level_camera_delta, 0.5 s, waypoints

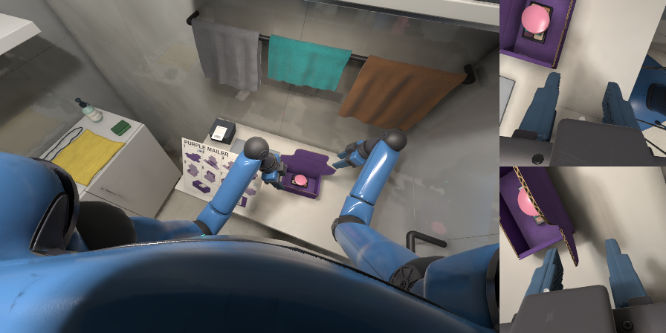R 384 682 393, -31 93 21, 55 -1 84, 46. L 119 644 283, 45 89 -5, -18 4 -98, 46. Base. Camera 875, 0 88 47, 100 0 0

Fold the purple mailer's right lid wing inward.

R526554529507469515500 L526503627501508504500 B500500500
